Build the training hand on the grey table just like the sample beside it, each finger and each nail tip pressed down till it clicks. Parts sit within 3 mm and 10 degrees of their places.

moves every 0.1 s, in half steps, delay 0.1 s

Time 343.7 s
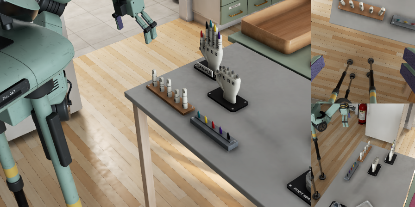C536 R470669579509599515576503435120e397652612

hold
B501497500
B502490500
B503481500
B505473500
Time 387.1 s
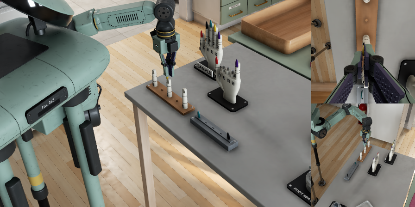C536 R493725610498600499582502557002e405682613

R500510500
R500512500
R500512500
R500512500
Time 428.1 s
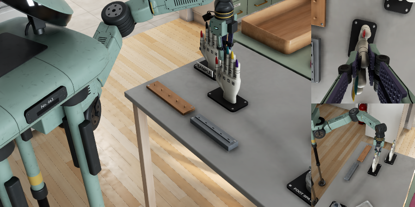C536 R543710609501600501569499572016e455669606

R501504502498500501500
hold
hold
hold
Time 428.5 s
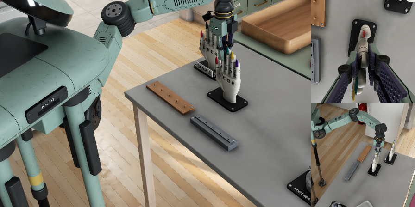C536 R543710609501600501570499572016e455669606

hold
R500504500498500501510
R500506500
hold
hold
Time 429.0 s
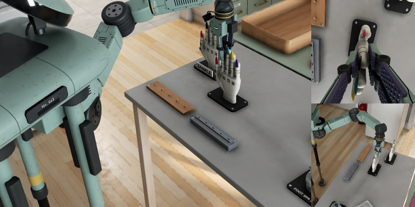C536 R543711609501600500570499572020e455669606

hold
hold
hold
R500478500
R500452500
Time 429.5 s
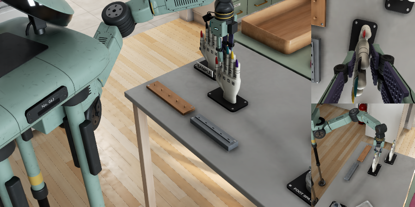C536 R543711609501600500570500572026e455669606

R502424499
R499412498500500500524
R489406492503502496500
R475414484509500491500
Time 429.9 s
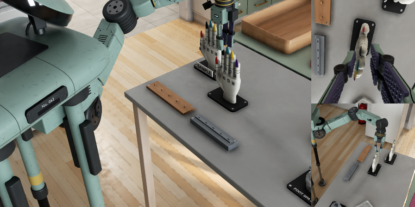C536 R544699609501600500570500572026e457663602

R452436467515500481500e422472511
R431464453518500474500e387496532
R425484450520500471500e376508531
R430492452520500471500e395526530
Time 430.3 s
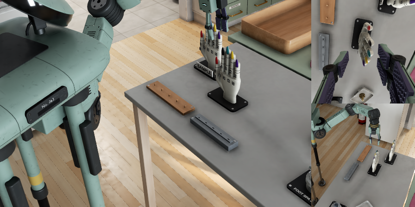C536 R534683603513599509569484571050e443657603

R445498462514500476500e424532523
R464500476507500485500e452520512
R483502489503500494500
hold
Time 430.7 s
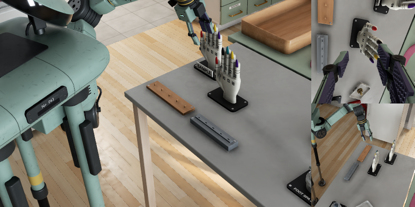C536 R522682595530593521564464568050e425661607

hold
R500502500
hold
hold
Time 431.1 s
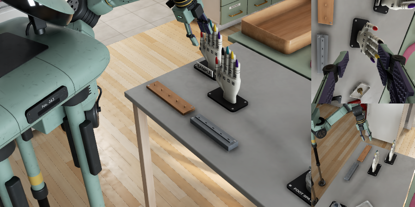C536 R522682594531593521564463567050e424661607

hold
hold
hold
hold
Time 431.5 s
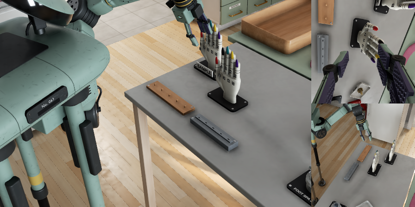C536 R522682594531593521564463567050e424662607

hold
hold
hold
hold
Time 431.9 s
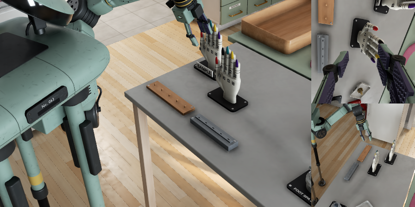C536 R522682594531593521564463567050e424662607

done
